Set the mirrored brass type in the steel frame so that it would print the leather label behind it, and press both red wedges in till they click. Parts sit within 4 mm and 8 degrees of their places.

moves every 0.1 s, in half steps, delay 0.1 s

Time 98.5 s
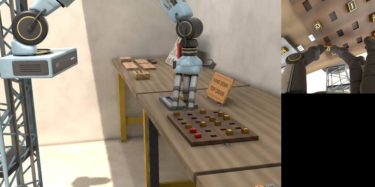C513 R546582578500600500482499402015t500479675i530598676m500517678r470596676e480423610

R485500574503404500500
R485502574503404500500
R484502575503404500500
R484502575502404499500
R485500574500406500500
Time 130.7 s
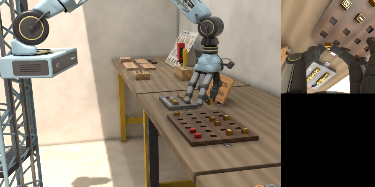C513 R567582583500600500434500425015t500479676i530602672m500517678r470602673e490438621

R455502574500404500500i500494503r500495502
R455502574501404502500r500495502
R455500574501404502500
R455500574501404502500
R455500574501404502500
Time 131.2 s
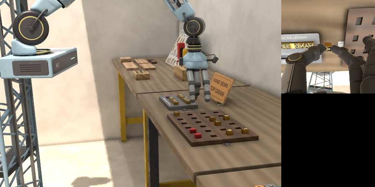C513 R555582602501600499518499402015t500479676i530595676m500517678r470596676e481427619

R455502574501404502500
R455502574501404502500
R457500572501404502500
R457502572501404502500
R457502572501406502500
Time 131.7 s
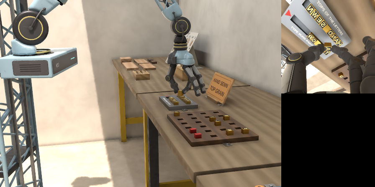C513 R543582622500600499588499453015t500479676i530595676m500517678r470596676e475420617

R461504564501416502500
R467510552501430502500
R478516537501452502500
R485520524501470502500
R493526510501486502500
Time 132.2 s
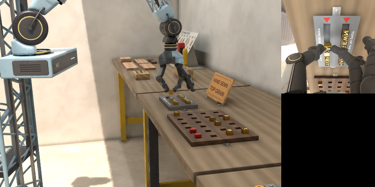C513 R534584635500600499599500515015t500479676i530595676m500517678r470596676e473418617

R499532498
R501522494
hold
hold
hold
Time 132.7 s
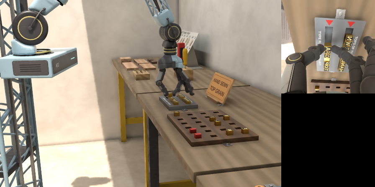C513 R534588636500600500598500519015t500479676i530595676m500517678r470596676e476421617

R502504499
R500506497500500497500
R499508496
R500510497
R500510497
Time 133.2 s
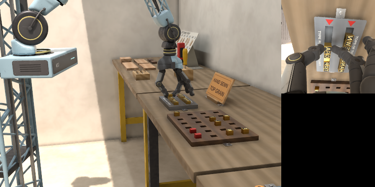C513 R534589635501600500598499519015t500479676i530595676m500517678r470596676e477421617

R500510497
R499508498
R500506497
Rt500506498m500491497
R500504497t500502499m500497499
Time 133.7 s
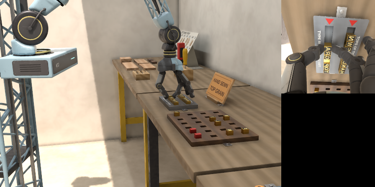C513 R534591635501600500598499519015t500479676i530595676m500517678r470596676e478423617

Rt500499500m500501500
hold
Rt500499500
Rt500499500m500501500
Rt500497500m500503500
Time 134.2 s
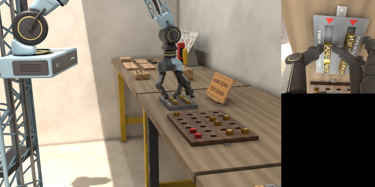C513 R534592635501600500598499519019t500477676i530595676m500519679r470596676e478423617

Rt500496500m500504500
Ri500505498r500505497
R500500500t500499500i500517491m500503499r500515492
R500490500i500520489m500501499r500517490
R502480499i500519488r500520487
R503472490i500514489r500515489
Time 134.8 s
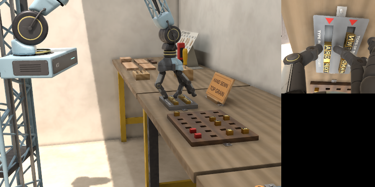C513 R534590635501600500598499519026t500474676i530612667m500524678r470610668e477421616

R508472477i500509492r500511492
R515476456i500506495r500506495
R523484438
R530492417
R535496406r500501499
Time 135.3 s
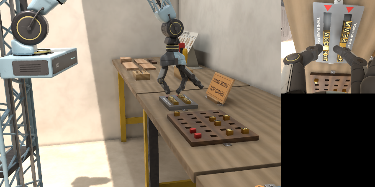C513 R537584626501600500598499519026t500474676i530625657m500523678r470624658e475418610

R537500402
R537502402
R535502401
R537502400500500500500i500500499
R535502401
